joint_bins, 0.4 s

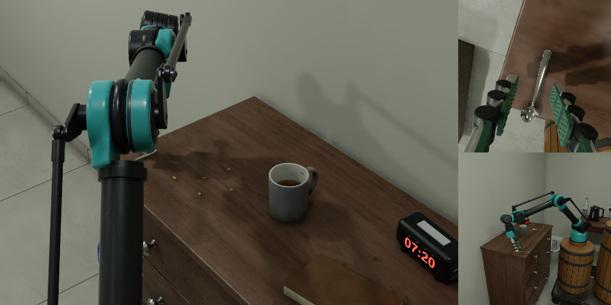R joints -52 47 104 13 104 -137, 629 586 44, -32 -5 -95, 17 -98 0, 40. Camera -15 -638 988, 48 66 -58, 80 -60 -3

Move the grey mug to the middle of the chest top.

128 128 139 128 128 128 60
